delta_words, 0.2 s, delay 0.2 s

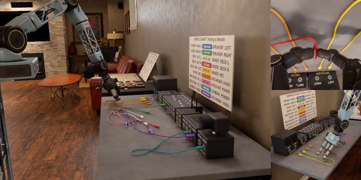R -143 431 1785, 39 90 18, -19 -12 97, 4, tips 0 -16 158, 30 124 157, 0 11 162, -30 108 170. Camera 469, -1 20 98, 100 3 0

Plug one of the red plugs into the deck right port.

R left 9 down 25 away 3 tipaway 0 close 4t500510493i500501499m500485490r500504497
